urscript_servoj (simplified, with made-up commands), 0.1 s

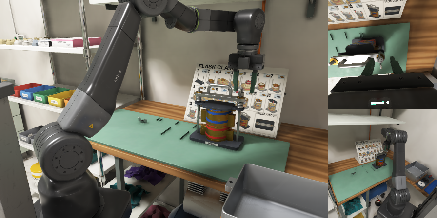R joints 43 41 51 0 88 -24, 459 -462 232, 0 0 -100, -32 -95 0, 46. Torso joints 482. Base. Camera -401 -358 448, 92 20 -33, 20 -98 -2
servoj([0.7496, 0.7207, 0.8857, -0.0024, 1.5312, -0.4213])
rq_move(149)
set_torso([0.482])
set_base([0.000, 0.000, 0.0000])

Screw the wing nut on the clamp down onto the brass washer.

servoj([0.7466, 0.7682, 0.8046, -0.0024, 1.5656, -0.4184])
set_base([0.000, 0.000, 0.0001])
